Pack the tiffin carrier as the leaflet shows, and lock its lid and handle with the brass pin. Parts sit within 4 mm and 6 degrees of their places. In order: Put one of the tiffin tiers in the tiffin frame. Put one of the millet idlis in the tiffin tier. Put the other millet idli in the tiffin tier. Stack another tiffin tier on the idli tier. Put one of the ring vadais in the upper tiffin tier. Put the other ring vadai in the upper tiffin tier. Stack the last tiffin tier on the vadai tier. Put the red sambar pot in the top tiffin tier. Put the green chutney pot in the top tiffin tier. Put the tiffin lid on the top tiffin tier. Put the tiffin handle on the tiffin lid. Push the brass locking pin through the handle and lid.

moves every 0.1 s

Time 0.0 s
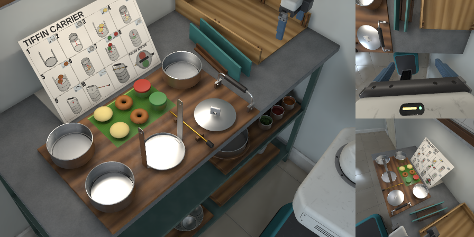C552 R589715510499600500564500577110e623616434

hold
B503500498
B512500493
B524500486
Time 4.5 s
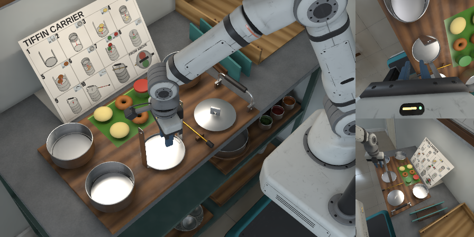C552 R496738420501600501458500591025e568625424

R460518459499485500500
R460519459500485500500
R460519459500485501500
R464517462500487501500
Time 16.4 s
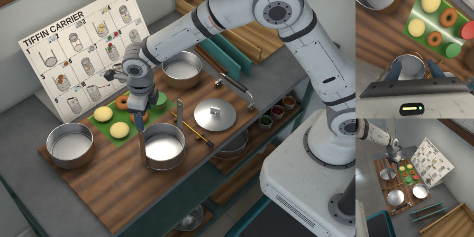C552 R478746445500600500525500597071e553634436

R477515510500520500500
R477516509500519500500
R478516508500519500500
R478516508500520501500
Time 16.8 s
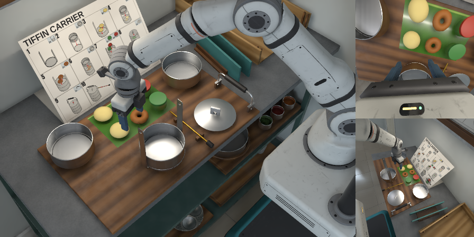C552 R469752449500600499550501587071e545642438

R479516507500519501500
R480516507500517500500
R482513506500513500500
R484512506501509500500
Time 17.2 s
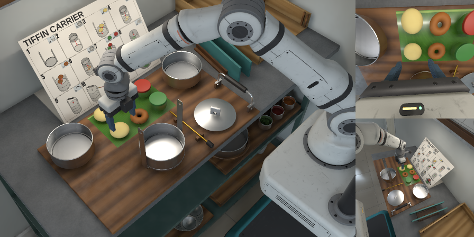C552 R460758452500600499569501572071e538650440

R488509504
R494505502500502501500
hold
R501499499500500500500
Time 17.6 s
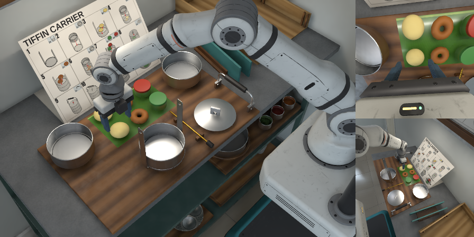C552 R457761453499600499572501569071e535653441

hold
hold
R500507501
R500514501
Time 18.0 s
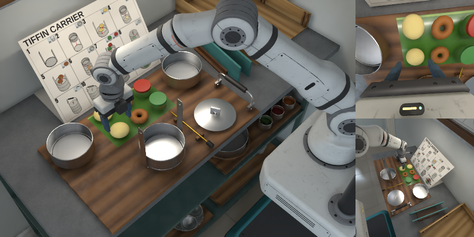C552 R457761453500600500572500569071e535654441

R500521501
R500522501
R501519501
R500514500
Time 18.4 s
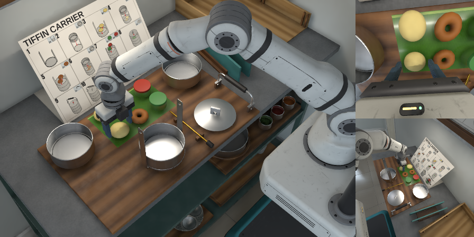C552 R457770453500600500572500569071e532658442

R500510500
R500508500
R500504500
hold
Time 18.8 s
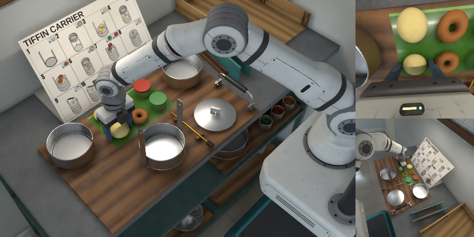C552 R457773453500600500572500569071e531660442

hold
R500500500500500500480
hold
hold
hold
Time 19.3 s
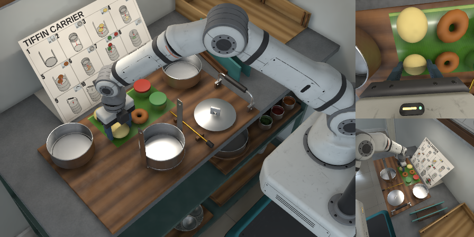C552 R457773453500600500572500569059e531660442

hold
hold
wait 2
R501489500
R501479500
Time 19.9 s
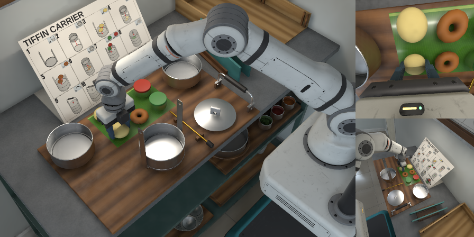C552 R457773453500600500572500569051e532659442

R502468499
R505464497
R515460492
R527461487
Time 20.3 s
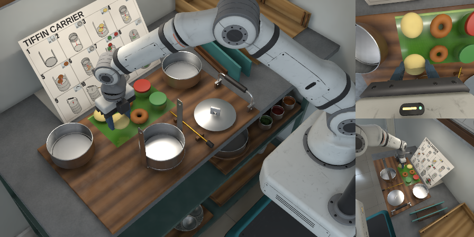C552 R460758452500600500572500569051e538650440

R538465482
R544471480
R545480479
R541487480
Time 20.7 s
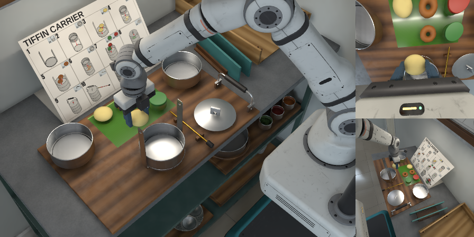C552 R476746444499600500572501569051e552635436

R532494484
R523497490
R512499495
R504499498
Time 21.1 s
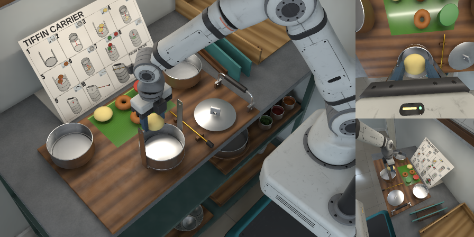C552 R486745440500600500572500569051e560630433

hold
hold
R500509500
R500519500
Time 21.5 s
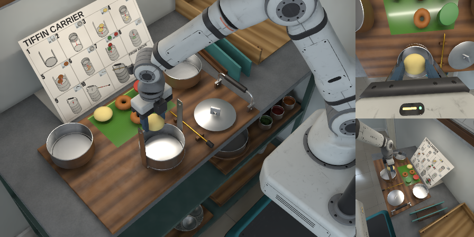C552 R486746440500600500572500569051e559630433

R500532500
R500538500
R501541499
R500537499
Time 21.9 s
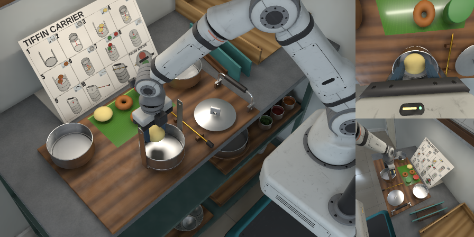C552 R487760440500600500572500569051e552636434

R500528500
R500518500
R500509500
R500504500500500501511
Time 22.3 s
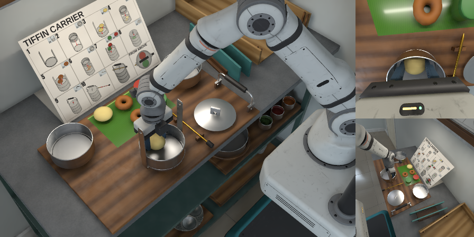C552 R487769439500600500572500569051e547640434

R500501500
hold
R500500500
hold
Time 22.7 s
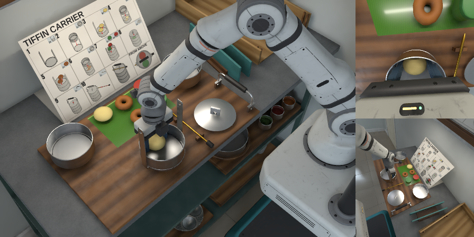C552 R486769440499600500572501569062e547640434

hold
hold
R500490500
R500480500
R500469500
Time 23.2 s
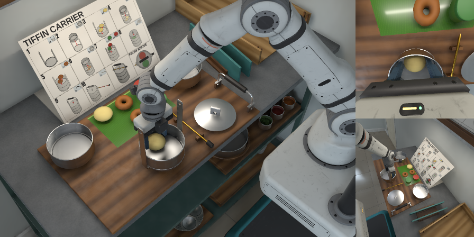C552 R486766440499600500572501569062e549638434

R500465500500500499508
R496467503
R491472506
R482481512
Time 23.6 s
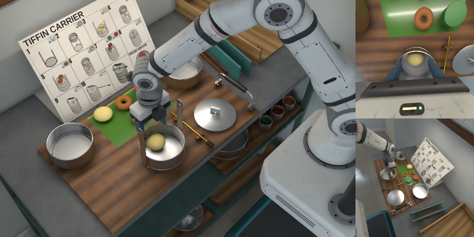C552 R484752441500600500572500569070e554634434

R474487518
R465497525
R459504529
R456510530500500501500
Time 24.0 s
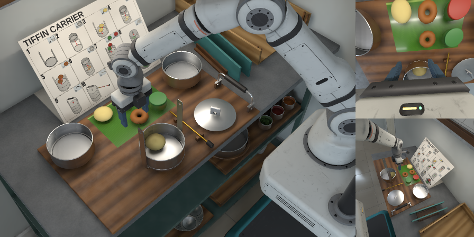C552 R469751451500600499572500569070e547640438

R456513530
R457515530
R457517529
R461516526
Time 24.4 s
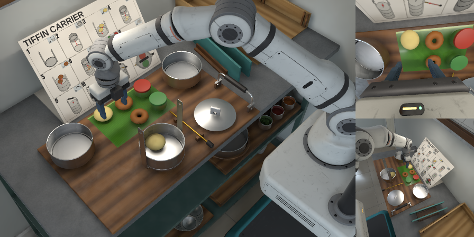C552 R454756461500600499572501569070e535655445

R467513523
R476509517
R483507512
R491504506
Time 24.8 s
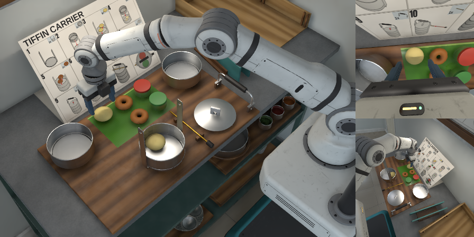C552 R443761469500600499572501569070e528669449

hold
hold
R500499500
hold
R500505500
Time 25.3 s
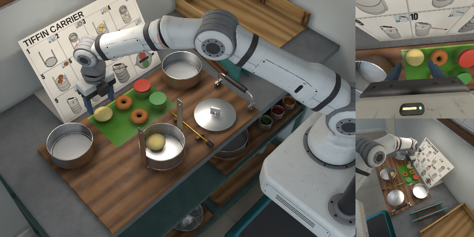C552 R442761469499600499572501569070e527670450

R500515500
R500523500
R500526500
R501522500
